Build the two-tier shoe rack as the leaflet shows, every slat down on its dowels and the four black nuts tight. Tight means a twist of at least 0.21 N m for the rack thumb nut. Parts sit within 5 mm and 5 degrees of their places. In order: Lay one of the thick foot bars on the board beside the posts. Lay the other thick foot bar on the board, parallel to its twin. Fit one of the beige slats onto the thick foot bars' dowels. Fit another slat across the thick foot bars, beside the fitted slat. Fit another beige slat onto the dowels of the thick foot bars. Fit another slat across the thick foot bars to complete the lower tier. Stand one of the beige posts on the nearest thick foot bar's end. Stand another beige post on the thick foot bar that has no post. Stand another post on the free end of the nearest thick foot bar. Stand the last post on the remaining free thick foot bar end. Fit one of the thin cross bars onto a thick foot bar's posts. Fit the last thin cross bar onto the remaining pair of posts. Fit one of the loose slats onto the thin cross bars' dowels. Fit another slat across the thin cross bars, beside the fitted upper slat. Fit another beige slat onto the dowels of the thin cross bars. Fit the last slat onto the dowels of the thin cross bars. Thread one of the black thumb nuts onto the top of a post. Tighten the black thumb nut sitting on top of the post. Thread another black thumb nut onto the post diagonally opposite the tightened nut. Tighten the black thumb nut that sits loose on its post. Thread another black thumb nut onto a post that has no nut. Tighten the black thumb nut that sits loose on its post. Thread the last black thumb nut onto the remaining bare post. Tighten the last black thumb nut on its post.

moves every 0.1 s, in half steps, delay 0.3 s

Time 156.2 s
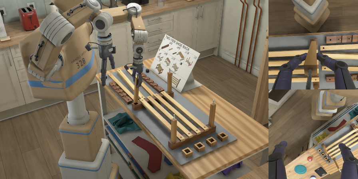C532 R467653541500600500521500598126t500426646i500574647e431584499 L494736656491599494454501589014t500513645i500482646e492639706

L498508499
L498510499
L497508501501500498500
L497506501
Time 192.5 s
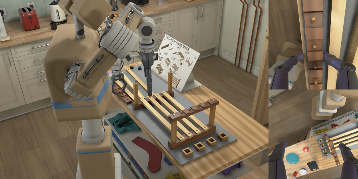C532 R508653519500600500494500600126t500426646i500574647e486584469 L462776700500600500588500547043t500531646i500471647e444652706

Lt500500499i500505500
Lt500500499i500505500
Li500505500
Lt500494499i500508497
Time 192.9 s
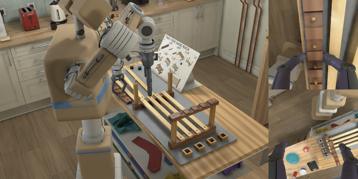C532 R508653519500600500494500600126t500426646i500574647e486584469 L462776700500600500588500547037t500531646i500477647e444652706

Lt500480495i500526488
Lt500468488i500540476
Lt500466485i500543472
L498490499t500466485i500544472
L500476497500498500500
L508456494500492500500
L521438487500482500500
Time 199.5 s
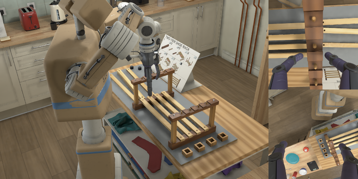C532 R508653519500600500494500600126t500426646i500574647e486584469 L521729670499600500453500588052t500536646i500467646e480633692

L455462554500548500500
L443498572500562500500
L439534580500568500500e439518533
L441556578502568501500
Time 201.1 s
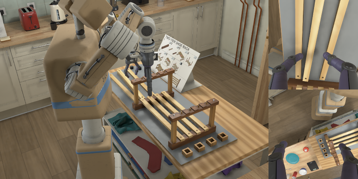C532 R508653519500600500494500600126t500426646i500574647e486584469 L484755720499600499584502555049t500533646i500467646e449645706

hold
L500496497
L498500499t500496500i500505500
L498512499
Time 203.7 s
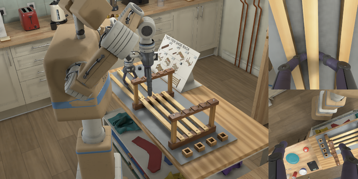C532 R508653519500600500494500600126t500426646i500574647e486584469 L481775726500600500592500540023t500519645i500480646e457658702

L500468500
L506446505
L516424508
L528408513
L539400519500498500500
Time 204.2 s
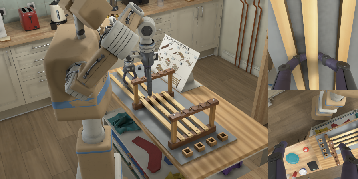C532 R508653519500600500494500600126t500426646i500574647e486584469 L481772726500600500592500540021t500517645i500480646e455656703

L542400519
L545394521
L542398522
L542398519
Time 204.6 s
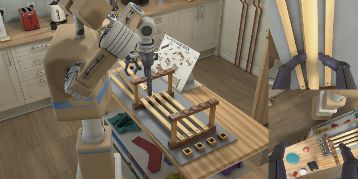C532 R508653519500600500494500600126t500426646i500574647e486584469 L486755729500600500592499540021t500517645i500480646e452647705

L539396509
L540400492499498502500
L535426454
L535456417
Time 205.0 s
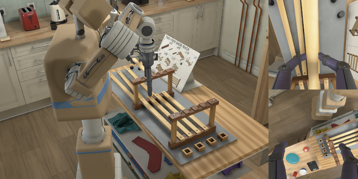C532 R508653519500600500494500600126t500426646i500574647e486584469 L496734734501600500591499541021t500517645i500480646e455641705

L531480396502498501500e498486499
L532492392e516482493
L534496390e526484490
L534498390
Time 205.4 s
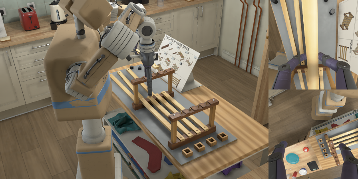C532 R508653519500600500494500600126t500426646i500574647e486584468 L504719726500600500591500541021t500517645i500480646e457635704

L534500390497498500500
L535500389e554490475
L532500389e560482469
L531498391498498499500
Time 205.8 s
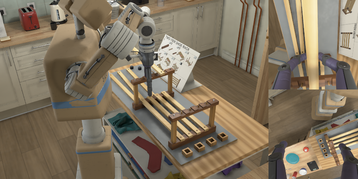C532 R508653519500600500494500600126t500426646i500574647e486584469 L511718704500600501591500542021t500517645i500480646e461632703

L531498391
L534498393
L534498393499498502500
L534498390
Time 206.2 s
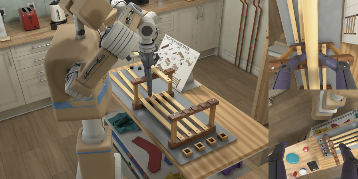C532 R508653519500600500494500600126t500426646i500574647e486584469 L519719681500600500590500543021t500517645i500480646e472630697

L532498392e566490433
L532498389e565482421
L532498392498498499500t500470484i500545471e559490419
L531498393e553502417
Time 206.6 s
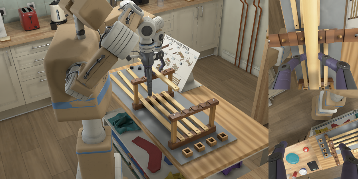C532 R508653519500600500494500600126t500426646i500574647e486584469 L527719659499600500590500545021t500517645i500480646e486630686

L530500398e547508415
L529502405e540506414
L520506428e529512431
L511506455
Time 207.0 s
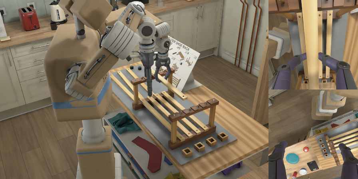C532 R508653519500600500494500600126t500426646i500574647e486584469 L533720640499600500589501545021t500517645i500480646e498628670

L504504480500498497500
hold
hold
hold
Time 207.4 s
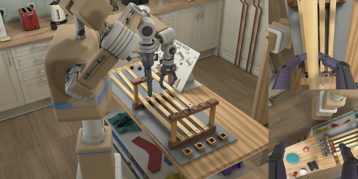C532 R508653518500600500494500600126t500426646i500574647e486584469 L539721621499600500589501545021t500517645i500480646e505629656

hold
hold
L496498502
L495498503
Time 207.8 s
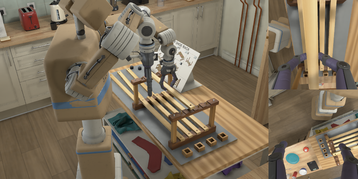C532 R508653519500600500494500600126t500426646i500574647e486584469 L539722620500600500589500546021t500517645i500480646e505630656

hold
hold
hold
L499498502
L499502502
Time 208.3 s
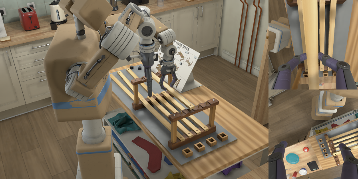C532 R508653519500600500494500600126t500426646i500574647e486584469 L539722621500600500589500546021t500517645i500480646e505630656

L497504500
L497504500
L497504500
L497506500
L497506500
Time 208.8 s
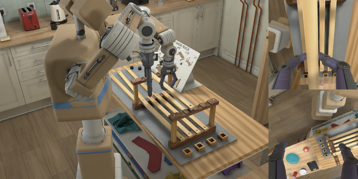C532 R508653519500600500494500600126t500426646i500574647e486584469 L539723621500600500589500546021t500517645i500480646e505630656

L497506500
L494504498
L490502497
hold
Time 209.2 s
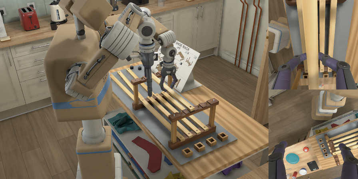C532 R508653519500600500494500600126t500426646i500574647e486584469 L539725621500600500589500546021t500517645i500480646e505632656

L499498502
L505498504
L506498505
L503498503
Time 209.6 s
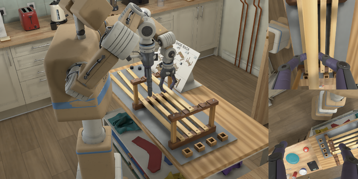C532 R508653519500600500494500600126t500426646i500574647e486584469 L539726621500600500589500546021t500517645i500480646e505632656

L496500499
L491500498
L490500497
L491500498t500471485i500545470
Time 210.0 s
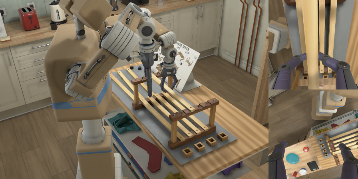C532 R508653518500600500494500600126t500426646i500574647e486584469 L540726621500600500589500546021t500517645i500480646e505633655

L497502500
L502502501
L499502502
hold
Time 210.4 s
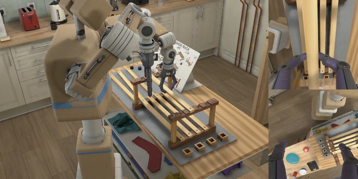C532 R508653519500600500494500600126t500426646i500574647e486584469 L539727621500600500589500546021t500517645i500480646e505633656

hold
L499500502
hold
hold
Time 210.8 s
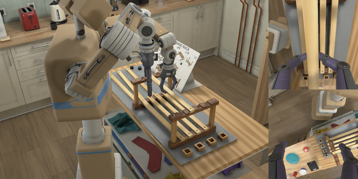C532 R508653518500600500494500600126t500426646i500574647e486584469 L539727621500600500589500546020t500518645i500480645e505633656

L497496500
hold
L497498500
hold
